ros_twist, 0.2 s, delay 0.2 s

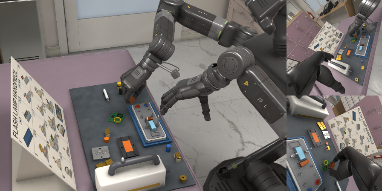R 579 -177 115, 10 -27 -96, 92 39 -1, 12, tips 15 27 124, 15 63 126, 7 45 63, -10 43 56, -22 41 51. L 522 147 293, 0 0 -100, -77 64 0, 96, tips 15 12 123, 21 -106 124, 4 -106 125, -13 -107 122, -28 -104 102. Camera 922 867 950, -28 -75 -60, -94 33 3

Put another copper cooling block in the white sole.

right_twist: {linear: {x: -0.088, y: 0.219, z: -0.005}, angular: {x: -0.12, y: -0.03, z: -0.76}}
right_gripper: {position: 0.000}
right_thumb: {thumb_x: 0.000, thumb_y: 0.000, thumb_z: 0.000}
right_index: {index_x: 0.000, index_y: 0.000, index_z: 0.000}
right_middle: {middle_x: 0.000, middle_y: 0.000, middle_z: 0.000}
right_ring: {ring_x: 0.000, ring_y: 0.000, ring_z: 0.000}
right_little: {little_x: 0.000, little_y: 0.000, little_z: 0.000}
left_twist: {linear: {x: 0.001, y: 0.005, z: -0.001}, angular: {x: 0.00, y: 0.00, z: 0.00}}
left_gripper: {position: 0.096}
left_thumb: {thumb_x: 0.000, thumb_y: 0.000, thumb_z: 0.000}
left_index: {index_x: 0.000, index_y: 0.000, index_z: 0.000}
left_middle: {middle_x: 0.000, middle_y: 0.000, middle_z: 0.000}
left_ring: {ring_x: 0.000, ring_y: 0.000, ring_z: 0.000}
left_little: {little_x: 0.000, little_y: 0.000, little_z: 0.000}
